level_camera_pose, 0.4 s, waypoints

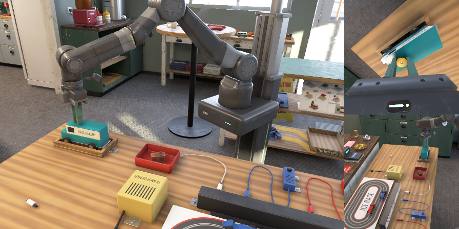R -334 442 874, 0 100 0, 66 0 -75, 25. Base. Camera 547, 1 43 90, 100 -2 0
R416610469500600500566500425025 B500500500

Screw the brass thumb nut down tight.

R416610468500600500568500427036
